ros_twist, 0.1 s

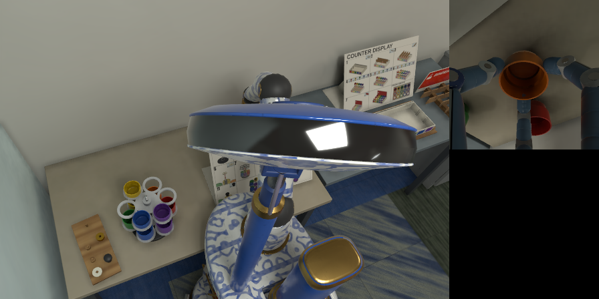R 518 -156 45, 0 0 -100, 90 43 0, 51, tips 0 -33 146, 28 16 147, -30 17 146. Base. Camera -292 381 1298, 51 -28 -82, -39 -92 7

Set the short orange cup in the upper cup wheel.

twist: {linear: {x: 0.033, y: 0.123, z: 0.095}, angular: {x: 0.00, y: 0.00, z: 0.13}}
gripper: {position: 0.036}
thumb: {thumb_x: 0.000, thumb_y: 0.000, thumb_z: 0.000}
index: {index_x: 0.000, index_y: 0.000, index_z: 0.000}
middle: {middle_x: 0.000, middle_y: 0.000, middle_z: 0.000}
cmd_vel: {linear: {x: 0.000, y: 0.000}, angular: {z: 0.00}}
